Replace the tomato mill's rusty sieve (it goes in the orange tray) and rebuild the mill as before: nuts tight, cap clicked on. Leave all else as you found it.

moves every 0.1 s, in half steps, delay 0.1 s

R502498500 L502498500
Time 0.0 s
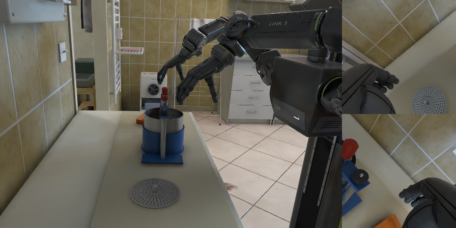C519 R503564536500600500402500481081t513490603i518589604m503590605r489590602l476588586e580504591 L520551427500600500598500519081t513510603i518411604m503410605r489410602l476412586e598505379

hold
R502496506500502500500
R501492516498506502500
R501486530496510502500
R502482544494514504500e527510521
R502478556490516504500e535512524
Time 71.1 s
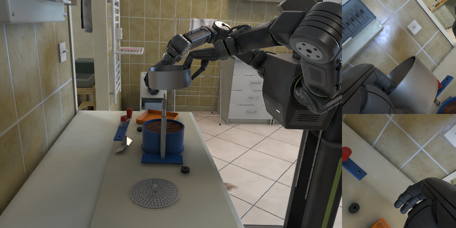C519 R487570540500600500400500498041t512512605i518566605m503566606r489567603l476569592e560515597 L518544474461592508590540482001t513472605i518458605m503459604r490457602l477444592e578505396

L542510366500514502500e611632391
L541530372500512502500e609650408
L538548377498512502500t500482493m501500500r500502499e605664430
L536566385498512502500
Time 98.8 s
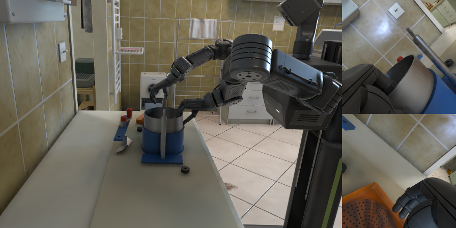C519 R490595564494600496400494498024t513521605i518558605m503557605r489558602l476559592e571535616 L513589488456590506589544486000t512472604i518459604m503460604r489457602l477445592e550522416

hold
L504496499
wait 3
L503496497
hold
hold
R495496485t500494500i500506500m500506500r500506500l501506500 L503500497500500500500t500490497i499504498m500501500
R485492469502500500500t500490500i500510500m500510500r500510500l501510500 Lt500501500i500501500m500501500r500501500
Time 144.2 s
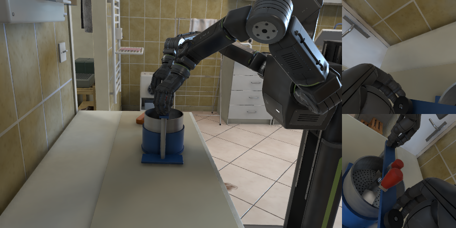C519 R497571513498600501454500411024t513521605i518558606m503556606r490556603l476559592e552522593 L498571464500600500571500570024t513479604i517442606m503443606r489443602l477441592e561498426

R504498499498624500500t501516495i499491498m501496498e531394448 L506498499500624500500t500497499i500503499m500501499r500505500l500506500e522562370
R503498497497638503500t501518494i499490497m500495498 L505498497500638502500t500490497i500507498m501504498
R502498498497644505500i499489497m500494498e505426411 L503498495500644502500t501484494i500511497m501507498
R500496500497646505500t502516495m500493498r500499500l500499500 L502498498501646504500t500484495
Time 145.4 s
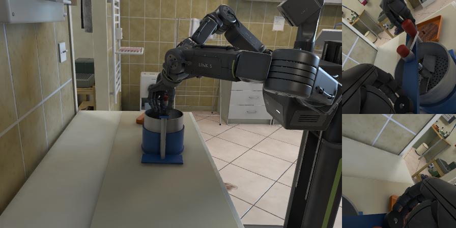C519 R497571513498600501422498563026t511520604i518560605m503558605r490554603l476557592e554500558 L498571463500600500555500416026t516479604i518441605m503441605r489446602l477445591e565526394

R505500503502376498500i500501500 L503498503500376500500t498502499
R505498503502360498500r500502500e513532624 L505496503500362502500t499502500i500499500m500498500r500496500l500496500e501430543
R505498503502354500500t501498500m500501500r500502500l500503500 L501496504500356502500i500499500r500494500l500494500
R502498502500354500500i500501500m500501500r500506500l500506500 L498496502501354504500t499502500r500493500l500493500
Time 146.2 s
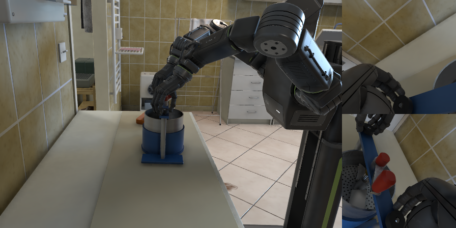C519 R497571513499600503431501427031t512518604i518561605m503561605r490559603l477562592e555514590 L498571464501600502588499548030t513482604i518439605m503439605r489440602l476439592e562505412

R500496502496446501500t500505500i500495500m500495500l500496499 L504496499496446501500t500496500i500505500m500505500
R503498497498484500500i499499500m501500500r500497500l500495500 L503496497498484500500i500501500m500501500r500504500l500504500
R503500497500540500500t501508498i499495499m500499499 L503498497500540500500t501490497i500505499m500502499
R503500497500590500500t501513496i499493498m500498499e525420474 L504500499500590500500t501487496i500506498m500503498e519528412
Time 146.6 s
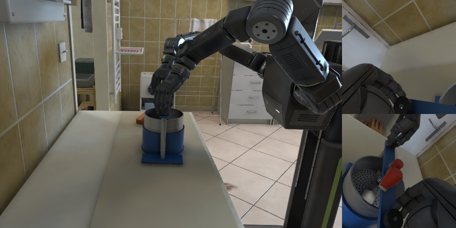C519 R497571514498600501454500411024t512521605i518559606m503557605r490554602l477557592e553523593 L498571464500600500571500570023t512479605i518443606m503443605r489445602l476444592e561498426

R503498497498624500500l500499500 L504500499500624500500t501487496i500507498e520566369
R503498497497638503500t501513496i500492498m500497499 L503498497500640500500t501487496i500508498m501504499
R502498498497644503500t502514496i500491498e503428411 L501498496500644502500t501486496i499510498m501505499
R500496500497646505500t503516495i500490497m501495498 L502498498501646504500i499510497
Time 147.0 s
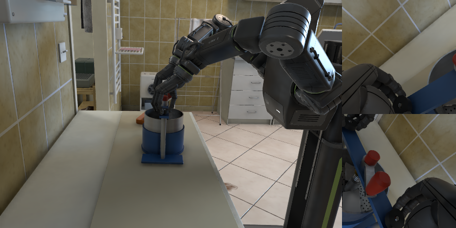C519 R497571513500600501409501459022t511524604i518559605m503557605r490553602l477556592e557508586 L498571464502600500599499510021t513476604i518443605m503443605r489447602l476445592e564505409

R500496500497646505500e483462379 L502498498501646504500t500484495i499511497m500507498r500502500l500502500
R500496500499642506500t504517494i499489497m500494498r500499500l500498500e487468366 L500498498503642503500
R500496500501620504500 L500496498503620503500
R500496500501592504500 L498496500505590503500
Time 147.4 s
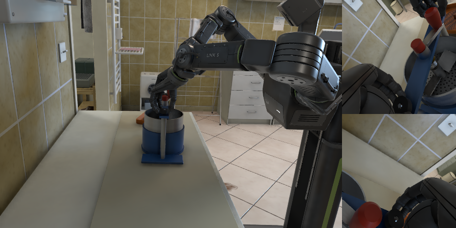C519 R497571513499600500408499539021t512523604i518557605m503556605r490553602l477555592e555500569 L498571464501600499575498434020t513476604i518444605m503443605r489448602l476447592e567518395

R500496502500556502500 L498496500503556503500
L500496502502528502500
L500498502
hold
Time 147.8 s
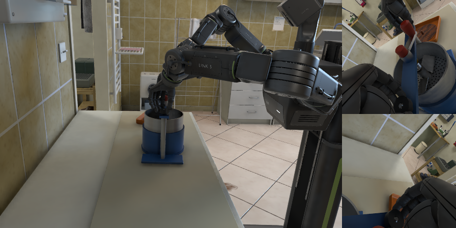C519 R497571513498600500425498566021t512523604i518557605m503556604r490552602l477554592e554500558 L498571463499600500551500414020t514476604i518444605m503444605r489448602l476447592e565526394

Lt498483494
hold
Rt501510498i500495499m500498500 Lt499491498i500505499m500503499
R500498502500496500500t499500500i500499500m500499500 L498498502500496500500t501500500i500501500m500501500
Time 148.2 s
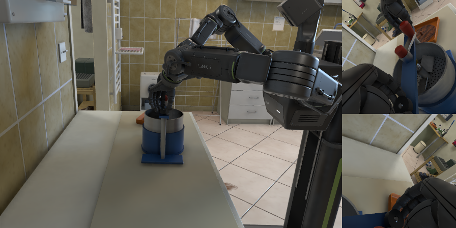C519 R497571513498600501425498566021t512523604i518557605m503556605r490552602l477554592e554500558 L498571463499600500551501414020t514476604i518444605m503444605r489448602l476447592e565526394

R500498502500470500500t500499500i500501500m500501500r500501500l500501500e504496520 L498498502500470500500t500501500i500499500m500499500r500499500l500499500
R500498502502428498500t500499500i500502500m500502500r500502500l500502500 L500498502500428500500t500501500i500498500m500498500r500498500l500498500
R502500502502390498500t501499500i500503500m500503500r500503500l500503500 L502498502500390500500t500501500i500498500m500497500r500497500l500497500e521426520
R505500503502366498500t501499500i500503500m500503500r500504500l500504500 L503498503500368500500t500502500i500498500m500497500r500496500l500496500
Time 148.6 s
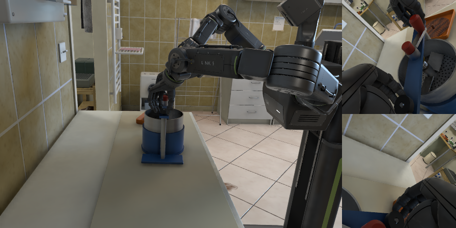C519 R497571513499600501412498548026t512519604i518559605m503557605r490554602l477555592e555499561 L498571463500600500569500428025t514479604i518441606m503442605r489447602l476446592e566524394

R505498503502356500500t500497499m500503500r500504500l500504500e511540625 L503496505500358502500t499505500i499496500m500496500r500491500l500491500e490432556
R505498503502354500500m500503500r500505500l500505500 L501496504500354502500r500491500l500491500
R502498502500354500500t500497500i500501500r500506500l500507500 L498496502501354504500i500498500e462442597
R500498502500354502500 L498496500501354504500t499502500e460432624
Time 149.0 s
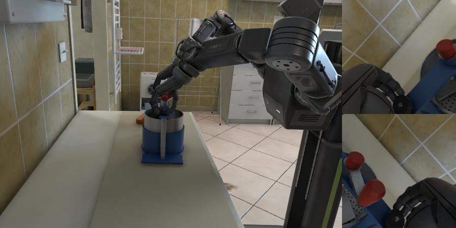C519 R497571513500600502405501470032t512517604i518561605m503561605r490559602l477561592e556504580 L498571464502600500600498499033t514483604i517437606m503438605r489438602l476436592e566512401

R498496502498368502500t501505501i500496500m501495500r500495500l500495500 L500496500498368502500t499494500i500506500m501505500r500505500l501505500e471426638
R499496504497394503500t501505500m501495500r500494500l500496500 L502496502497392503500t499494500e481438627
R500496502496428501500t500505500i500496500r500494500l500496500 L504496499496428501500i500506500m500505500r500506500l500505500
R502498500t500504500i500501500m500497500l500497500 L504496499498462500500t499500500i500502500m499500500r500505500l500505500
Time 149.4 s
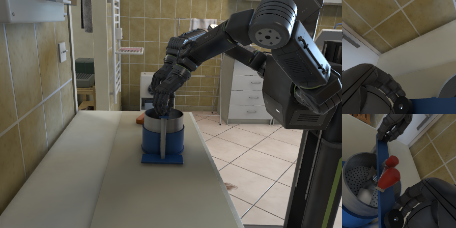C519 R497571514499600502447501415026t513520604i518559605m504558605r490557602l477560592e554519592 L498571464500600501576500564025t513479604i517442606m504442605r489441602l477440592e561501420

R502498498498510500500 L503498497500510500500t500495499i500504499m500501499r500506500l500506500
R503498497498566500500i499497500m500499500r500497500l500496500 L503498497500566500500t501490498i500506498m500503499
R503498497498610500500t501508498i499494499m500499499e530404461 L506500499500610500500t501487497i500507498e522544389
R505498497498634502500t501510497i499493499m500498499 L506498499500634500500t501487496i500507498m500503499e525574363
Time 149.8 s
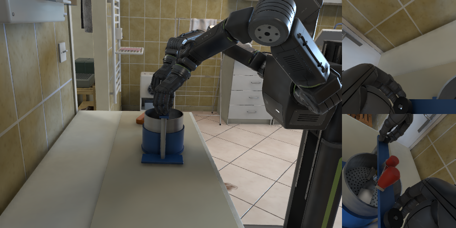C519 R497571514499600501438500421023t512522604i518559605m503556605r490554602l476556592e554520592 L497571464500600500583500556021t513477604i518444605m503443605r489448602l477446592e561499423

R503498497498642502500t502511497i500493498m500497499e510416418 L503498497500644502500t500486496i499508498m500504499
R502498498497646505500t503512497i500492498m500496499 L503498495500646502500t500486495i499510497m501505498
R500496500497646505500t504513496i500491498 L502498498501646504500t500485495m501506498
R500496500499646506500t504515495i500490497m500495498e485460368 L500498498503646503500t500484495i500512497m501507498r500502500l500502500
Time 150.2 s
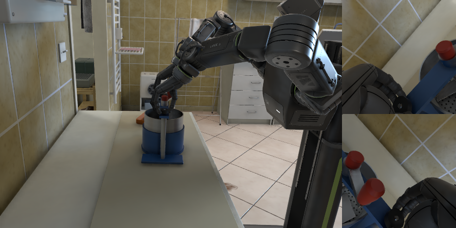C519 R497571514500600501401500490021t511524604i518558605m503556605r490553602l476555592e557505581 L498571464502600499598498479020t513476604i517444605m503443605r489448602l477446592e566511402

R500496498499632504500t501508498i500495499m500498499 L499498496503632503500t500492498i500506499m500504499r500501500l500501500
R500496498501606504500t499500500i500501500m500501500e490486392 L498498498505606503500t501500500i500499500m499500500r500499500l500499500
R500498500500572502500i500502500m500502500r500501500l500501500 L498498498503572503500t500501500m500499500r500498500l500498500
Rt501500500i500503500m500503500r500502500l500502500 Lt499501500i499498500m500498500r500497500l500497500
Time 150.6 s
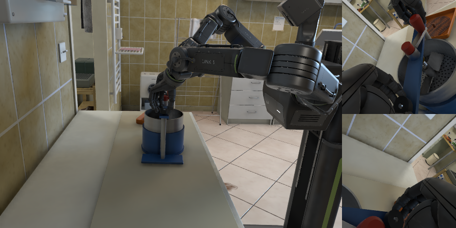C519 R497571513499600500417499556023t510521604i518558605m503556605r490553602l476555592e554500563 L498571463500600499561499421022t515477604i518443605m503443605r489448602l477447592e566523394

R502498502502490500500t501499499i500503500m500503500r500503500l500503500 L500498502502490502500t498501500i500498500m500497500r500497500l500497500
R502498502502434500500t501498499i500504500m500504500r500504500l500504500 L503498503500434500500t498502500i500497500m500496500r500496500l500496500e518452506
R502498502502390500500t501497500i500502500r500504500l500504500 L503498503500392500500t498503500i500496500r500496500l500496500
R505498503502366500500t501498500m500502500e514520620 L505496505500368500500t499503499
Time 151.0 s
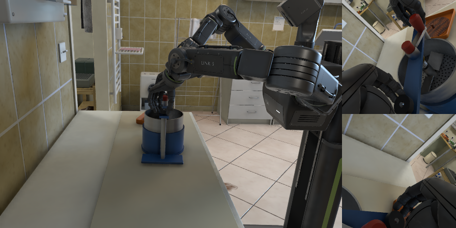C519 R496571513499600501412499547029t511519603i518562605m503560605r490556602l476559592e555500561 L498571463500600499570499428028t514480604i518440605m503439605r489444602l477443592e566524394

R505498505502358500500m500502500r500504500l500504500 L503496503502358502500t500503500i500499500r500496500l500496500e491436551
R503500503500354500500t501498500r500505500l500505500 L500496502501354504500t500502500r500494500l500494500
R500500502500354500500t501498501m500501501 L498498500501354504500m500499500e460446595
R498498502500354502500 L498498500499354504500t500501500e459434622
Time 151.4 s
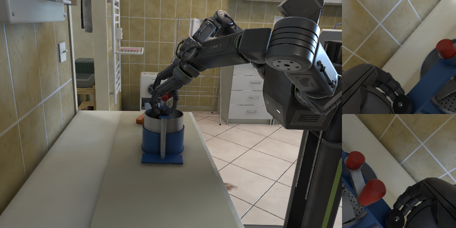C519 R497571513500600502405501469032t511517604i518562605m503562605r490562602l476564592e556504580 L498571463502600500600498499033t513483604i518438605m503438605r489439602l477437592e566512401

R498496502498370502500t501504500i500496500m500496500r500494500l501496500 L500496502498368502500t500495500i500505500m500504500r501506500l500505500e471428636
R498496502497394503500t501506500m500495500r500494500l501496500 L502496502497394503500r501506500l500505500e484434631
R500496502496428501500i500496500m500495500r500494500l500496500 L502494500498428502500i500505500m500505500r500506500l500505500e493452600
Rt500504500i500496500m500495500l500496500 Lt500497500i500504500m500505500r500503500l500504500
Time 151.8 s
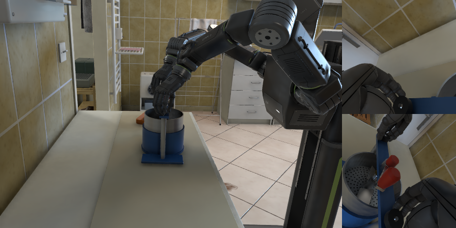C519 R497571514498600502447501415026t513520604i518559605m503559605r490557603l477561592e554519592 L498571464500600501577500564025t513479604i518442605m503441605r490442602l477440592e561501420

R503498497498512500500t501500500i499500500m501500500r500497500l500494500 L503498497500510500500i500502500m501500500r500504500l500505500
R503498497498568500500t500505498i499497499m500500499 L504500499500566500500t500492498i500505498m500501499
R505498497498610500500t501512497i499494499m500498499 L506500499500610500500t501488497i500507498m500502499e516556380
R505498497498632500500t501515496i500491498m500497499 L506498499500634500500t500487496e518586352
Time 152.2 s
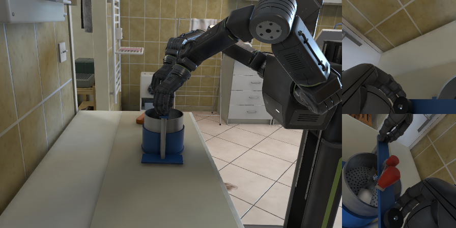C519 R497571514499600501438500422022t512523604i517559605m503557605r490554603l477556592e554520592 L498571464500600501583500556022t513477604i518444605m503443605r490446602l477445592e562498424

R503498497497640503500t502515496i500490498m500496499e510416418 L503498495500642502500t500487496i499508498m500504499
R500496498497644505500i500490497 L501498496500646502500t501487496i499509497m500505498
R500496498497646505500t505516495i499488497m500494498r500497500l500498500 L501498496501646504500t501486495i499510497
R498496498499648504500e485460366 L499498496501646504500t500484495i500511497m501506498r500502500l500502500
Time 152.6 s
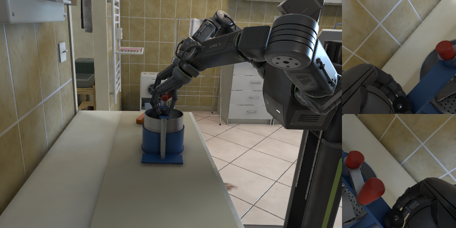C519 R497571514500600500401500489020t511524604i518558605m503556605r490554602l477555592e557505581 L498571464502600500598498479020t514475604i518444605m503443605r490447602l477445592e566511402

R500496498501634504500t502509498i500494499m500498499r500499500l500499500 L499496496503632505500t500492498i500506499m501503499r500501500l500501500
R500496500501608504500t499501499i501501500m500502500r500502500l500501500 L498496498503608505500t500501500i500499500m500500501r500499500l500499500
R500498500501572504500t499500499i501502500m500503500r500504500l500503500e492498428 L498496498505572503500t500501500m500499500r500498500l500498500
R502498502500536502500i500503500m500503500r500504500l500504500 L498498500502538502500t499501500i499498500m500498500r500497500l500497500
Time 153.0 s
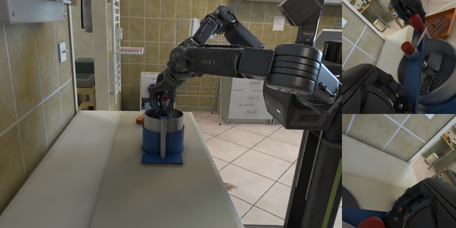C519 R497571513498600500418499557023t510521604i518558605m503556604r490553603l477554592e554500562 L498571463500600499561499421022t515477604i518443605m503442605r490447602l477445592e566523394

R502498502502488500500t501500500i500504500m500503500r500504500l500504500 L500498502500490500500t498501500i500498500m500497500r500497500l500497500
R502498502502434498500t502500500i500504500m500503500r500503500l500504500 L502498502500434500500t498502500i500497500m500496500r500496500l500496500e516454507
R502500502502390498500t502498500m500504500r500503500l500503500 L503498503500392500500t498503500i500497500r500496500l500496500
R505498503502366500500i500501500l500502500e514522618 L503498505500368502500
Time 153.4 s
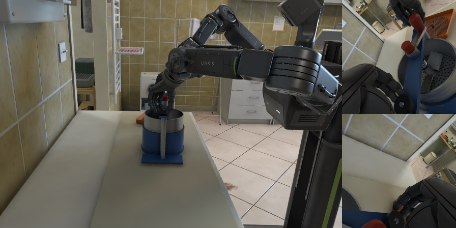C519 R496571513499600501412499547028t510520604i518562605m503560604r490557603l477559592e555499561 L498571463501600499570499428028t514479604i518439605m503439605r490443602l477441592e566524394

R505498503502358500500 L503496505500358502500r500497500l500497500e491432553
R505498503502354500500t500498500r500504500l500504500 L500496502501354504500t500502500i500499500r500495500l500495500
R502500502500354500500t501498501m500500501r500505500l500505500 L498496500501354504500t499502500l500496500e462444595
R498498502500354500500 L498498500499354504500e459436622
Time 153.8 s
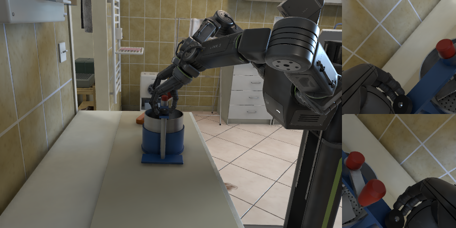C519 R497571513500600502405501469032t511518604i518563605m503562604r490561603l477562592e556504580 L498571463502600500600498499032t513482604i518438605m503438605r490438602l477437592e566512401

R498496502497380503500r500501500 L500496502499378504500e469438620
R498496502497422503500t501499500 L502496502497422503500t500501500
Rm500501500
hold
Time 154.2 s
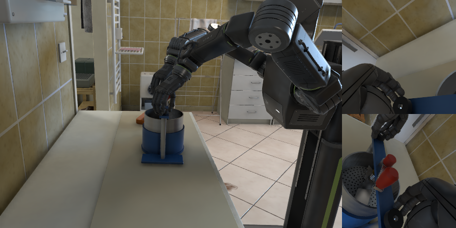C519 R497571514499600501440500420033t512516604i518563605m503562605r490563603l477565592e554518592 L498571464500600500582500558033t513483604i518438605m503438605r490437602l477435592e561502418

L503498497500496500500
R502498500
hold
R502500502500498500500t500502500i499498500m501497500r500496500l500499500 L502498500500498500500t500498500i500503500m500502500r500503500l500502500
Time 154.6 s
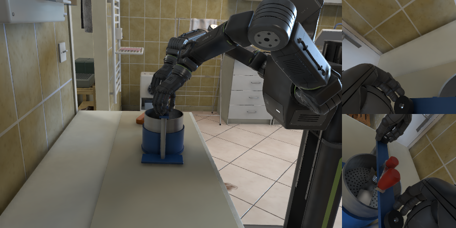C519 R497571513498600501443500418034t513516604i518563605m503563605r490563603l477565592e554519592 L498571464500600500580500561033t513484604i518438605m503438605r490437602l477435592e560502420

R502500500500482500500t500505500i499495500m501495500r500494500l500493500 L502498500500482500500t500496500i500505500m500504500r500506500l500505500e501484531
R502498500500466500500m500495500r500494500l500497500 L504500499500466500500i500505500m500504500e502472555
R502498500500470500500t500504500i500495500m500495500r500495500l500497500 L502498500500470500500t500496500i500505500m500504500r500506500l500505500
R502500502500490500500t500504500i500496500m500496500l500496500 L502498502500490500500t500497500i500501500m500504500l500504500
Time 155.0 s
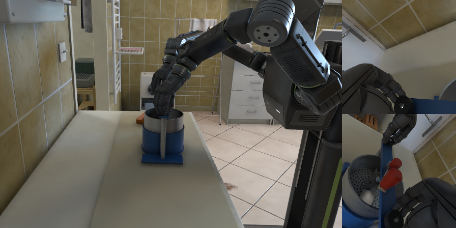C519 R497571513498600501452500412025t513520604i517558605m503558605r490557603l477561592e553521593 L498571464500600500572500569026t513480604i518442605m503442605r490442602l477440592e561500424

R502500500500542500500t500502500i500499500m500499500r500497500l500494500 L502498500500540500500t500497500e514498472
R504500499500590500500t500508498i500495499m500498499r500497500l500494499 L504500499500590500500i500503499m500501500r500504500l500504500e517530410
R506498499498624502500t501515495i500491497m500497498 L504500499500624500500t500492498i500507498m500501499e519568365
R503498497497638503500t502517495i500489497m500496498e519406428 L503500497500640502500t500486496i500509498m500503499e523592354
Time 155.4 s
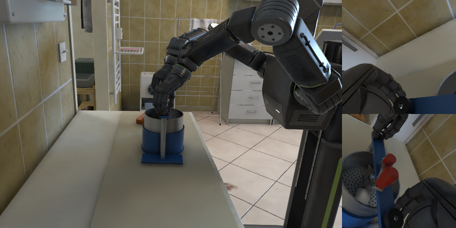C519 R497571514500600502431501427021t512523604i518558606m503556605r490553603l477554592e554518592 L498571464501600500588499548023t513478604i518443605m503443605r490447603l477445592e562499421

R502496498497644505500t503517495i499487497m500494498e501430414 L503498495500644502500t501484495i499511497m501505498
R500496498497646505500t504516495r500498500l500499500 L503498497501646504500m501505498
R500496500497646505500t505516495e485456376 L502498498501646504500t501484495i499511497m501507498r500501500l500502500
R500496500499642504500t503513497i500491498m500496499e488464365 L499498496503642503500t500488497i500508498m500505499
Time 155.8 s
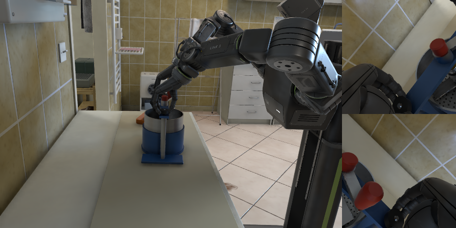C519 R497572513500600500400500500019t512524604i517557606m503555605r490551603l476553591e556504579 L498571464502600499595498469020t513476604i518444605m503443605r490448602l477446592e566512400

R500496500501620504500t500505499i500498499m500499500r500501500 L498496498503620503500t500496499i500503500m500502500l501500500
R502496500501590504500t499501500i500501500m500502500r500502500l500501500 L498496498505590503500t500501500i500499500m500499500r500499500l500498500
R502498500500552502500t500500499i500503500m500503500r500503500l500503500 L498498500505554503500t500501500i500499500m500498500r500497500l500497500
R502498502500516502500t501500499i500503500m500503500r500503500 L500498502502516502500t499501500i500498500m500497500r500497500l500497500
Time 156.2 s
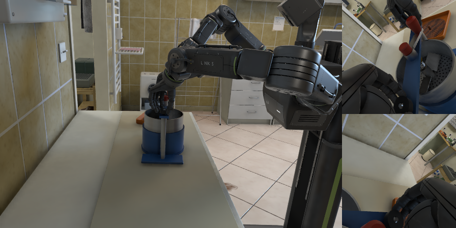C519 R497571513498600500420499560023t510521604i518558606m503556605r490552603l476553591e554500561 L498571463500600500557500418023t515478604i518443605m503442605r490449602l477446592e565524394

R502500502502462500500t501499500i500503500m500503500r500504500l500504500 L500498502500460500500t498502500i500498500m500497500r500496500l500496500
R502500502502410500500t502496500i500505500m500505500r500507500l500507500e510502574 L502500502500410498500t498503500i500496500m500497500r500496500l500496500e519440512
R503498503502376498500t502495500i500503500r500509500l500509500 L503498503500376500500
R505498503502360500500t502496500 L505496505500362502500
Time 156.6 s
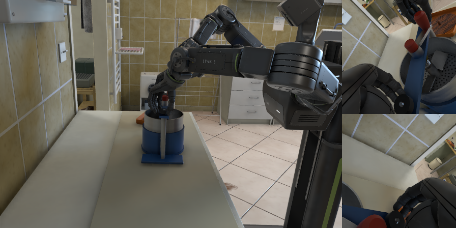C519 R496571513499600501408499539030t511518604i518562606m503560605r490558603l476560591e555500563 L498572463501600499576499435029t513481604i518439605m503439605r490444602l477441592e566523394

R505498503502356500500t501498500e510548621 L503496503501356504500t500502500m500499500r500495500l500494500e481440562
R502498502502354500500m500501500 L498496502501354504500r500494500e465446584
R500498502500354500500 L496496501501354504500t500502500e456446606
R498498502498358502500t500503500i500496499m500497500r500496499l501496500 L498496500498358502500t499497500i499503500m500503500r500505500l500503500e462432631
